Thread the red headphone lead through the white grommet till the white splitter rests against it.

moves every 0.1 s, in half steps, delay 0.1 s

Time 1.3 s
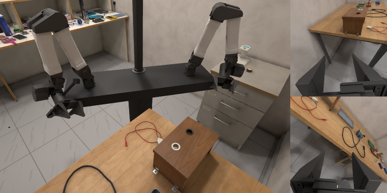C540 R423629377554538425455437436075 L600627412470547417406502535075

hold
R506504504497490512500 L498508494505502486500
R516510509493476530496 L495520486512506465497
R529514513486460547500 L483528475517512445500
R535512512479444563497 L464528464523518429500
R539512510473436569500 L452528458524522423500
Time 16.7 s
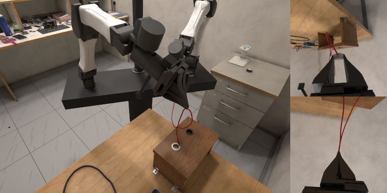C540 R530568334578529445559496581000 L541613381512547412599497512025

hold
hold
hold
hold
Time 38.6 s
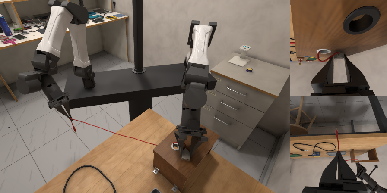C540 R421626367553565445576493565001 L534621322496570429600496491048

R483494515498488498500 L519396525500498496500
R471496521496488498500 L522386543494500498500
R461496526496488498500 L527384567492500500504
R451496526496492498500 L534388590
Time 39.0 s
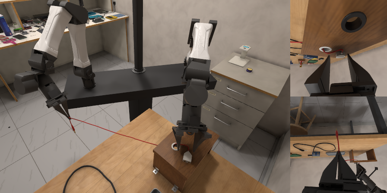C540 R418626369554565447574493567001 L536615326498573432599495491052

R445496523496496498500 L543412612496500500500
R445494517496498498500 L544436624504500498500
R449494512496500498500 L546456628508500498503
R454494510 L544464622510500498500
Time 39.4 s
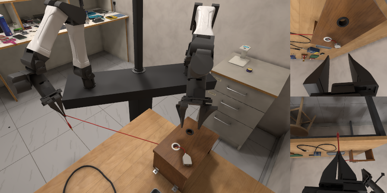C540 R410626372554565446574493567001 L540602341497571430600496491055

R458492508496500498500 L543468614
R462492506 L536468592506500498500
R462492506 L529472567502502500500
R462492502496500498500 L520482545500502500500
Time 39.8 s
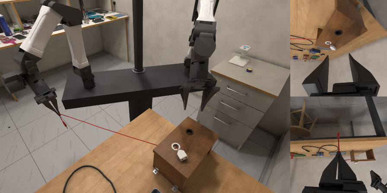C540 R403626374553565445575493565001 L545597355498573431600495492055

R462494500496500498500
R468494498496502498500
R470494493496504498500
hold
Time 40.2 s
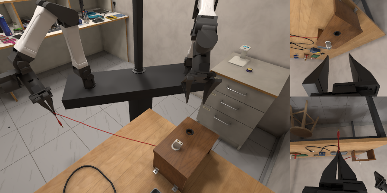C540 R398626375552565445576494564001 L547595358498572431600496492055

R484492491
hold
hold
R486494493
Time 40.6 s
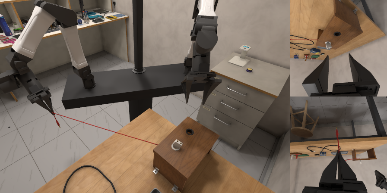C540 R398626375553564444577493564001 L547596358498572431600496492055

hold
hold
hold
R499494482500520504500
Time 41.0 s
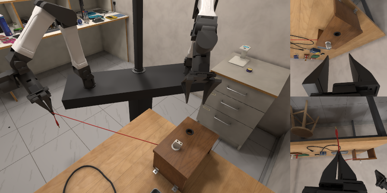C540 R398626375553564444577493564001 L547596358498572431600496492055

R519490471504536504500
R554484465506550504500
R589480468508558504500
R613476469506560502500
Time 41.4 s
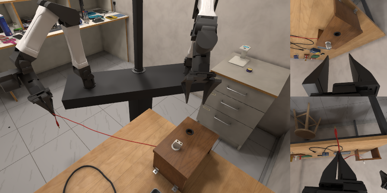C540 R404625373548565440582492556001 L547596358498572431600496492055

R621478470504560500500
R623478470498560498500
R627478468494554498500
R636472453488546497500
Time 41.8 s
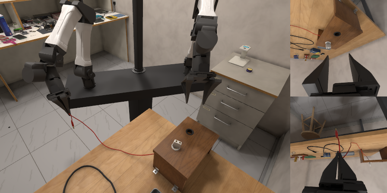C540 R426621371538566435589493545001 L547596358498573431600496492055

R649468441484534495500
R669470440484518493500
R684480445486502491500
R690478443486494491500
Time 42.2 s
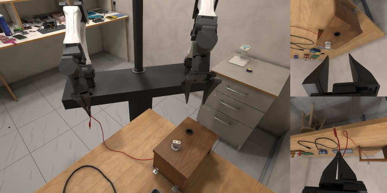C540 R451621368536564433590494542001 L547596358498573431600496492055

R689478439483488489500
R681492437485486489500
R670516444488488491500
R650534453492490494500
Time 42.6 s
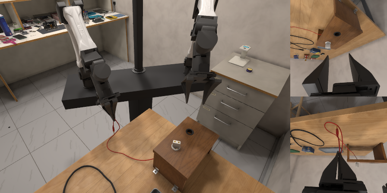C540 R478622363544563436585493552001 L547596358498573431600496492055

R632546464496494496500
R615552467498496496500
R602554465498500496500
R592556466498500498500
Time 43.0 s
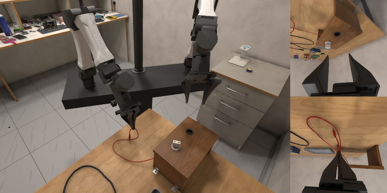C540 R495631360548564440581493558001 L547596358498573431600496492055

R581558472500500500500
R565550481500500502500
R551540488502498502500
R534524490
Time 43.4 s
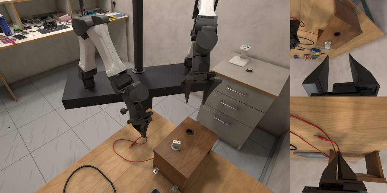C540 R505640357548566442581493559001 L547596358498573431600496492055

R523512489
hold
R514500491498502498500
hold
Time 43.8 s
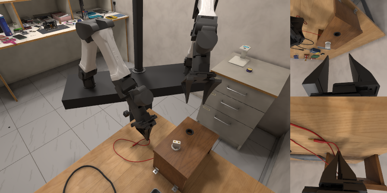C540 R507643357548567443580494560001 L547596358498573431600496492055

hold
hold
R506514498500502500500
R502526502500502502512
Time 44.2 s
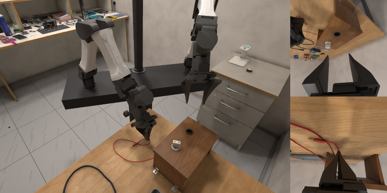C540 R508643357548567443580494560001 L547596358498573431600496492055

R496534506502502502500
R492536510502502504528
R483516519504504506500
R471496529506504508503
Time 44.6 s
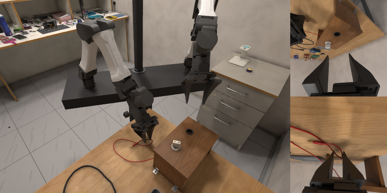C540 R507645357547568444580494560029 L547596358498573431600496492055

R456478546509504512500
R439460563511504514504
R426440576511504518500
R418428582513506517507
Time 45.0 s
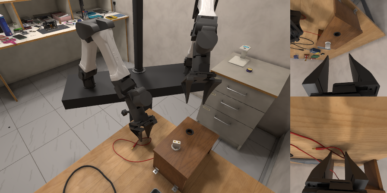C540 R503643363544572446580495559036 L547596358498573431600496492055

R412420586513506519500
R406412589513504519505
R424390576507504512500
R451372556498502500500
